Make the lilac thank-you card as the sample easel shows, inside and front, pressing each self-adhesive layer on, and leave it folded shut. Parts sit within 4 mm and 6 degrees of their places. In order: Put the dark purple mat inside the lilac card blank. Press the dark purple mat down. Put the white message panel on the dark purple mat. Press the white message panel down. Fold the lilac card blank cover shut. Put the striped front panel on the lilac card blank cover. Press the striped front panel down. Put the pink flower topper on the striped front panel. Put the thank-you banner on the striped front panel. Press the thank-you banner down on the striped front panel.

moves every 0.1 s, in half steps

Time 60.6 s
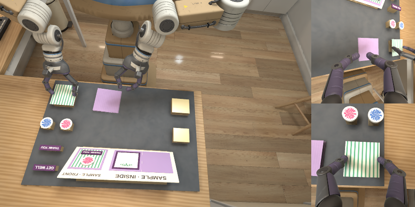C566 R417668333497586450400499504074t500453646i500544646e374579375 L483650333460584465409459506016t500516646i500484646e563583368

Ri500490500
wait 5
R505496502
hold
hold
hold
R504492502
R504490502
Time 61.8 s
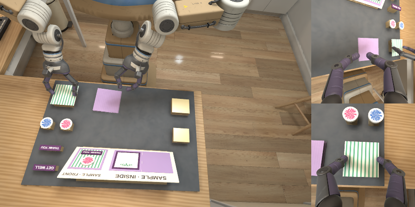C566 R417667333498586450400500504073t500452646i500541647e374579375 L483650333460584465409459506016t500516646i500484646e563583368

R503488503
R501488503
R499486502
R499482502
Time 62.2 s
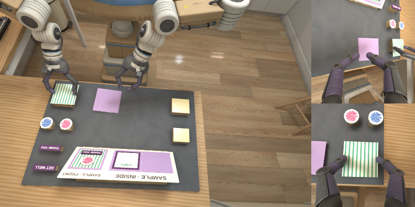C566 R417665333498586450400500504073t500451646i500540647e373577376 L483650333460584465409459506016t500516646i500484646e563583368

R501478503
R501478503
R499482502
R499486502
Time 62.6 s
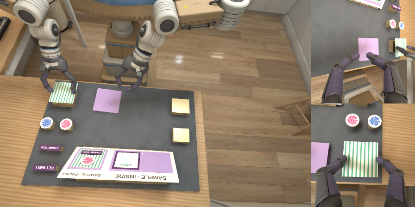C566 R417661333498586449400500504073t500451646i500540647e373575376 L483650333460584465409459506016t500516646i500484646e563583368

R501490503
R501492503
hold
hold
hold
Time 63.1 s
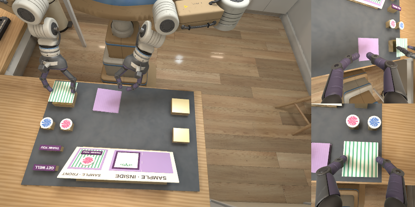C566 R417660333498586450400500504073t500451646i500540647e373574376 L483650333460584465409459506016t500516646i500484646e563583368

B500505500
B500517500
B500530500
B500538500
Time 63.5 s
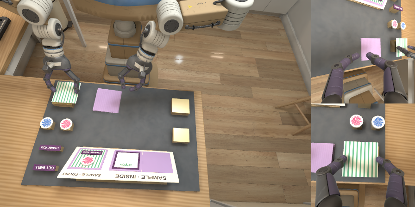C566 R423661333498586450400500504073t500451646i500540647e380574376 L489650332460585465409459506016t500516646i500484646e570583368

B500535500
B500522500
hold
hold
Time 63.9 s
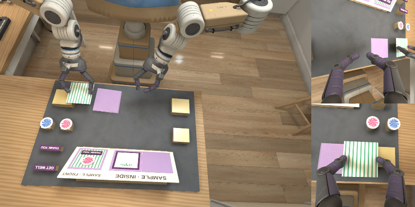C566 R434660332497586450400499504073t500451646i500540647e389574376 L500650332459584465409458506016t500516646i500484646e579583368

hold
L505498502500500500500
hold
hold
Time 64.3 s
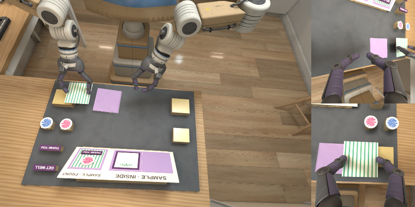C566 R433660332498586450400500504073t500451646i500540647e389574376 L499650332460584465409459506016t500516646i500484646e579583368

hold
R501498503
R517498501499500502500
R535500500500502504500
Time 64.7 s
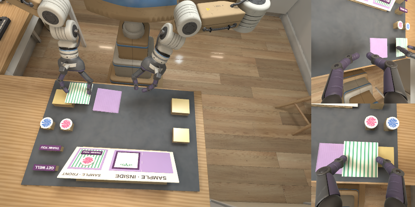C566 R434661332497586449400499504073t500451646i500540647e390574375 L499650332460585465409459506016t500516646i500484646e579583368

R559502500501502507500e580494478
R572504499500504509500e606490479
R584508498500504509500e621496483
R587512497500504509500e621504492
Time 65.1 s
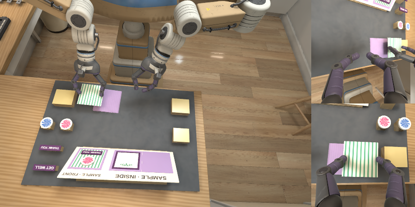C566 R446662331492586450400494506073t500451646i500540647e410573371 L499650332460585465409459506016t500516646i500484646e579583368

R573522497499502506500e597516499
R553530499
R530532500
R514526502
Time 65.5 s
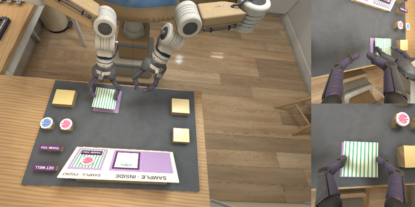C566 R460668330488586451401490508073t500451646i500540647e426577371 L499650332460584465409459506016t500516646i500484646e579583368

R505518502
R501510503
R499504502
hold
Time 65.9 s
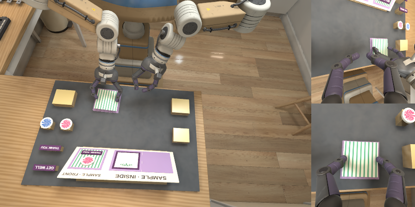C566 R461671330488586450401491508073t500451646i500540647e427579371 L499650332460584465409459506016t500516646i500484646e579583368

hold
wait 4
R497498503
hold
R497498503
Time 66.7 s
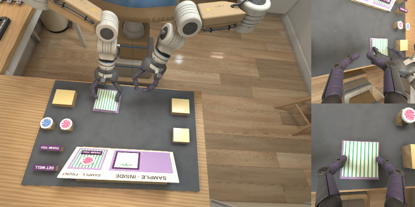C566 R461671330488586450401491507073t500451646i500540647e427580371 L499650332460584465409459506016t500516646i500484646e579583368

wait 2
R500500504
R500502504
R500502504
R498502504
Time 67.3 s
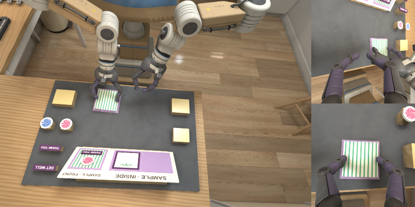C566 R461672331488586450401491508073t500451646i500540647e427580371 L499650332460584465409459506016t500516646i500484646e579583368

hold
hold
R499498502
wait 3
R498498504t500503500i500496499
Rt500500501i500503500
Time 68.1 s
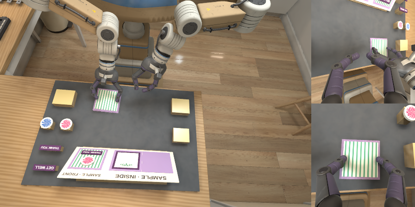C566 R461673331488586450401491507073t500451646i500541647e427580371 L499650332460584465409459506016t500516646i500484646e579583368

Rt500497500i500510500
Rt500495500i500513500
R493492501
R486488502
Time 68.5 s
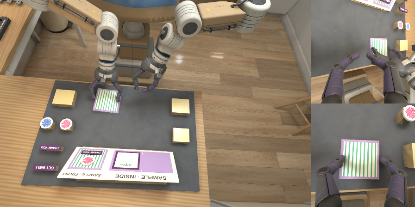C566 R460672331488586450401491507089t500446646i500552647e427580371 L499650332460584465409459506016t500516646i500484646e579583368

R472486505
R458488506
R454492506
R456496505
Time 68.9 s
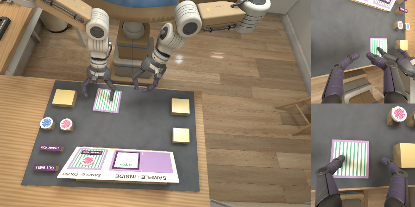C566 R453671332489586450401491507091t500446646i500553647e420578370 L499650332460584465409459506016t500516646i500484646e579583368

R472502503
R486508502
R495512502
R497512503
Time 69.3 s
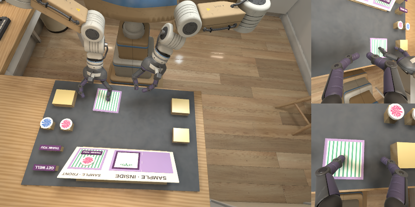C566 R450672332488586450401491507091t500446646i500553647e416579370 L499650332460584465409459506016t500516646i500484646e579583368

R498508504
hold
hold
hold
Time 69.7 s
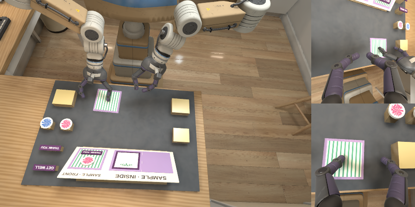C566 R450673331489586450401492508091t500446646i500553647e416579370 L499650332460584465409459506016t500516646i500484646e579583368

R498482504t500515500i500488500
R496462498
R483448479500498500500i500488500
R466446459499498497500t500504500i500488500
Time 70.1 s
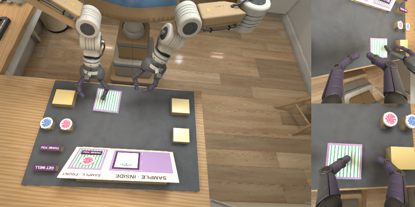C566 R448667330489586450401492507067t500460646i500543647e414575370 L499650332460584465409459506016t500516646i500484646e579583368

R447452437498498495500i500488500
R437462424498498495500t500502500i500489500
R432466417497498492500t500510500i500495500
R435468419497498492500t500502500i500498500
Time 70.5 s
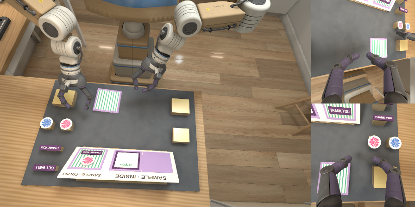C566 R435659312494586449400497506049t500465646i500531647e401571373 L499650332460584465409459506016t500516646i500484646e579583368

R442472428496498494500t500506499i500492498
R451480441496496494500t500501500i500498500
R468498459t500506499i500494499
R480514476t500503500i500503501
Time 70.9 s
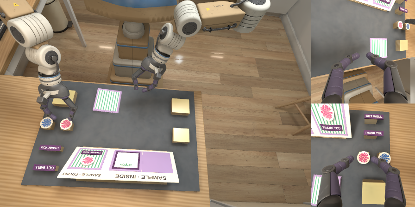C566 R426657301498585448400500504041t500469646i500527646e394572374 L499650332460585465409459506016t500516646i500484646e579583368

R492518492
R497512501
R501504503
hold
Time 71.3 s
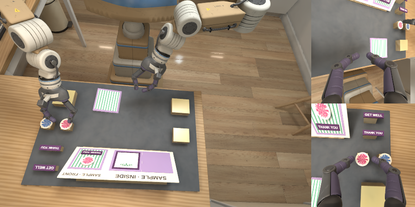C566 R426659300498585448400500504043t500470646i500529647e394575374 L499650332460585465409459506016t500516646i500484646e579583368

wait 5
R501498503
hold
hold
R500496504
hold
R501500503
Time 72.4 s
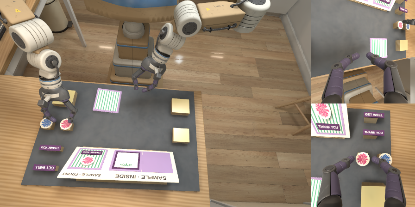C566 R426660300498585447400500504043t500470646i500530647e394575374 L499650332460585465409459506016t500516646i500484646e579583368

R499514502
R499528502498502499500
R499530502
R499522502
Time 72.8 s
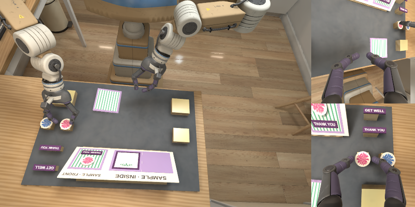C566 R426664300498585447400500505043t500470646i500530647e395578373 L499650332460585465409459506016t500516646i500484646e579583368

R498514504
R499506502
R499502502
R501500503
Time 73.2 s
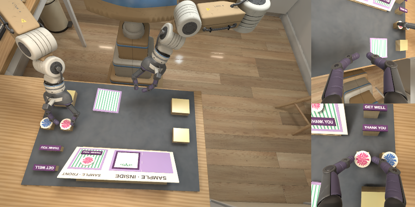C566 R426667300498585447400500505043t500470646i500530647e395580373 L499650332460585465409459506016t500516646i500484646e579583368

hold
R501498503
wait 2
Rt500505500i500494500
Rt500511500i500488500
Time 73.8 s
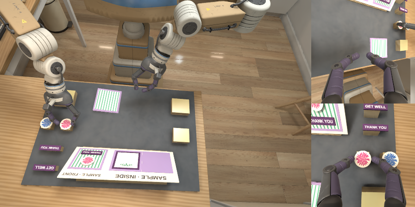C566 R426667300498585447400500505043t500470646i500530647e395580373 L499650332460585465409459506016t500516646i500484646e579583368

Rt500511500i500488500
Rt500501500i500497499
Rt500504499i500492498
Rt500507497i500487495
R500500504t500508498i500486496
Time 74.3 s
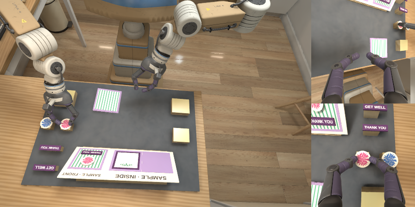C566 R426667300498585447400500505028t500478646i500522647e395580373 L499650332460585465409459506016t500516646i500484646e579583368

Rt500509497i500485495
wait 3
R501498503
hold
hold
R500496504
hold
R501494503
R499492502t500506498i500490497
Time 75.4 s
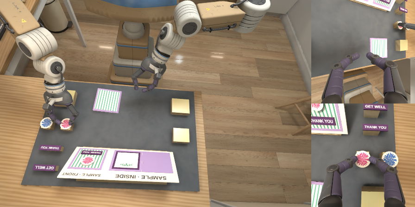C566 R426667300498585447400500505028t500478646i500522647e395580373 L499650332460585465409459506016t500516646i500484646e579583368

R499490502t500503499i500493498
R499488502
R501486503
R501482503t500504499
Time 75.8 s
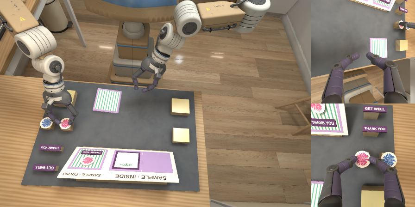C566 R426665300498585447400500505028t500477646i500522647e395578373 L499650332460585465409459506016t500516646i500484646e579583368

R499480502e509484500
R499480502e506486501
R501480503
R500484504
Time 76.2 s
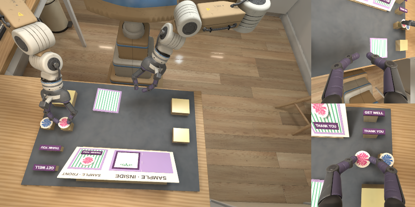C566 R426662300498585447400500505028t500477646i500522647e395575373 L499650332460585465409459506016t500516646i500484646e579583368

R498486504
hold
R501494503
hold
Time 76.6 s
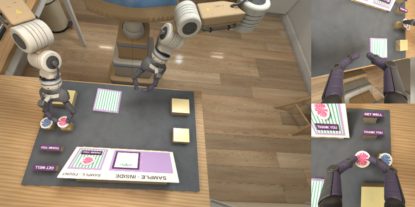C566 R426660300498585447400500505028t500477646i500522647e395575374 L499650332460585465409459506016t500516646i500484646e579583368

hold
hold
R516498514499500502500
R533498525
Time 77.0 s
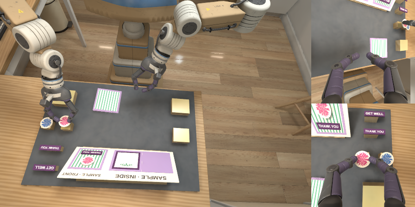C566 R428660302497585447400500505028t500477646i500522647e395574374 L499650332460585465409459506016t500516646i500484646e579583368

R552498540500500504500
R567500551501502507500
R581502560501502507500
R584504561499502506500
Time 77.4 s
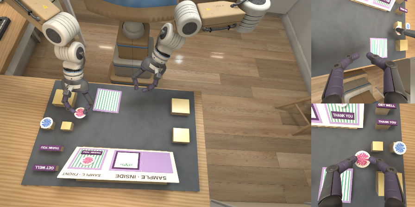C566 R442661312494585447400496506028t500477646i500522647e404573372 L499650332460585465409459506016t500516646i500484646e579583368

R587506565499502506500
R582510562501502507500
R572518554
R555526544501500503500
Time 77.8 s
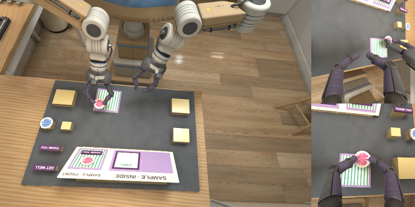C566 R456663322490584447401492506028t500477646i500522647e420575371 L499650332460584465409459506016t500516646i500484646e579583368

R538528532
R522526520
R509518510
R502512505
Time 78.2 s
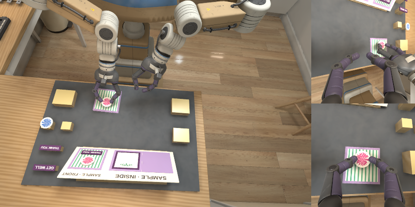C566 R462669327490584447401492506028t500477646i500522647e427580371 L499650332460584465409459506016t500516646i500484646e579583368

R499506502
hold
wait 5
R497498503
R495498502
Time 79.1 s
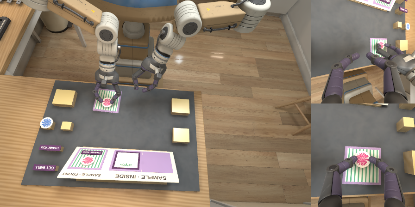C566 R462670327490584447401492506028t500477646i500522647e427580371 L499650332460584465409459506016t500516646i500484646e579583368

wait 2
R499496502
hold
R501500503
R500504504499500497500
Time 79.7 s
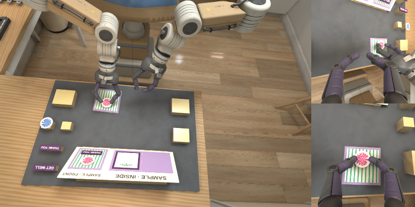C566 R462671326490584447401492506028t500477646i500522647e427580371 L499650332460584465409459506016t500516646i500484646e579583368

R498506504
R497504503
R497504503
R498502504
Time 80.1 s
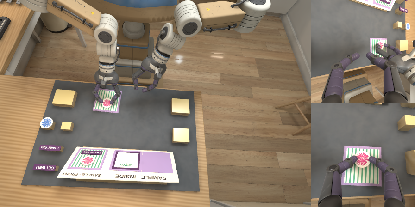C566 R462672327491584447400493506028t500477646i500522647e426581370 L499650332460584465409459506016t500516646i500484646e579583368

R498502504
R499504502
R497506501
R497504503
